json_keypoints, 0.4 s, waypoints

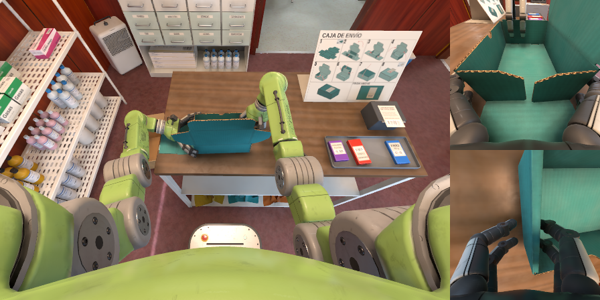R 562 -106 39, 0 20 -98, -1 98 20, 25, tips 18 -20 146, 18 21 146, -18 21 146, -18 -21 146. L 535 112 27, 0 -93 -37, -100 0 0, 126, tips 19 96 131, 18 -96 132, -18 -96 132, -18 96 132. Base. Head 0 63. Camera 98 1 737, 45 0 -89, 0 -100 0
{"right": {"points": [562.3, -130.5, 156.8, 562.2, -128.0, 34.7, 561.7, -84.0, 43.9], "thumb": [18.5, -20.4, 146.2], "index": [18.4, 20.5, 146.3], "middle": [-18.4, 21.0, 146.2], "ring": [-18.4, -21.1, 146.3]}, "left": {"points": [535.1, 224.0, 70.8, 461.6, 112.5, 27.2, 607.6, 112.0, 26.9], "thumb": [18.8, 95.5, 131.0], "index": [18.4, -96.2, 132.5], "middle": [-18.4, -96.4, 132.5], "ring": [-18.4, 96.2, 132.4]}, "base": [0.0, 0.0, 0.000], "head": [0.000, 1.098]}

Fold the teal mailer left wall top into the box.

{"right": {"points": [547.9, -125.4, 219.4, 548.2, -126.5, 97.2, 547.7, -81.6, 105.4], "thumb": [18.5, -21.2, 146.7], "index": [18.4, 20.6, 146.7], "middle": [-18.4, 20.9, 146.6], "ring": [-18.4, -20.7, 146.7]}, "left": {"points": [534.5, 224.6, 69.7, 460.8, 112.9, 26.9, 606.9, 112.2, 26.7], "thumb": [18.9, 95.4, 131.1], "index": [18.4, -96.5, 132.2], "middle": [-18.4, -96.1, 132.5], "ring": [-18.4, 96.2, 131.7]}, "base": [-0.4, -0.6, 0.000], "head": [0.003, 1.094]}
